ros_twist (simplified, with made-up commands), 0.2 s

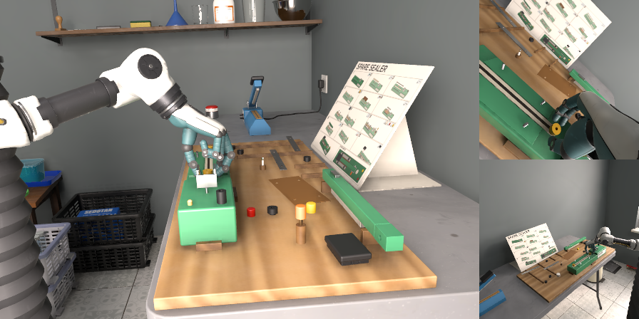R 435 -339 89, -1 -1 -100, 89 -46 0, 25, tips 15 27 124, 24 66 126, 6 67 126, -10 41 62, -22 39 56. Base. Camera 29 -969 315, 59 76 -27, 78 -62 -5

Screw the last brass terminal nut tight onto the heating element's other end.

twist: {linear: {x: -0.001, y: -0.003, z: 0.001}, angular: {x: 0.01, y: 0.00, z: 1.89}}
gripper: {position: 0.024}
thumb: {thumb_x: 0.000, thumb_y: 0.000, thumb_z: 0.000}
index: {index_x: 0.000, index_y: 0.000, index_z: 0.000}
middle: {middle_x: 0.000, middle_y: 0.000, middle_z: 0.000}
ring: {ring_x: 0.000, ring_y: -0.002, ring_z: 0.009}
little: {little_x: 0.005, little_y: -0.006, little_z: 0.011}
cmd_vel: {linear: {x: 0.000, y: 0.000}, angular: {z: 0.00}}
